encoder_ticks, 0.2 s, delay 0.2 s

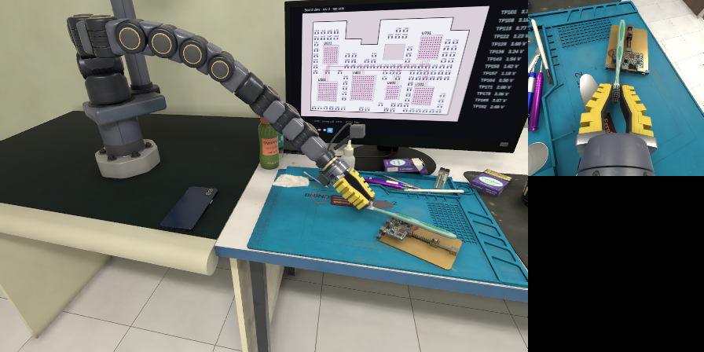R joints 17 31 -33 10 -93 11 -64, 590 256 39, 81 13 -57, 16 -99 1, 5. Camera 852 -226 395, -66 56 -50, 67 74 -5
2245,2398,1677,2167,985,2172,1324,5

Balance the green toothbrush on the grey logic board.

2224,2397,1690,2171,953,2171,1360,0
